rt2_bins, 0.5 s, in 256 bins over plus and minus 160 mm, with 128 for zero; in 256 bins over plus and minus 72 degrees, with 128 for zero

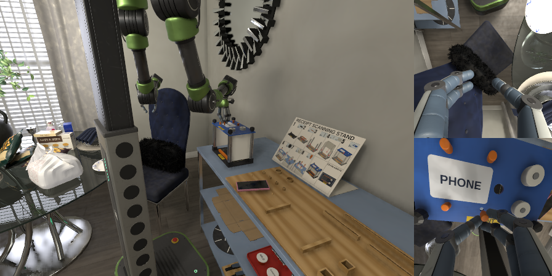R 518 78 247, -1 -12 -99, -2 -99 12, 0, tips 0 -9 145, 12 14 146, -12 1 144. L 248 638 254, 0 0 -100, -93 37 0, 32, tips 0 25 145, 12 -25 146, -12 -25 147. Base. Camera -256 -867 582, 53 77 -34, 82 -57 -2

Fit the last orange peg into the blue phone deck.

0 128 128 126 128 128 128 255 128 128 128 128 128 128 128 128 128 128 128 128 128 128 128 189 128 128 128 128 128 128 128 128 128 128 128 128
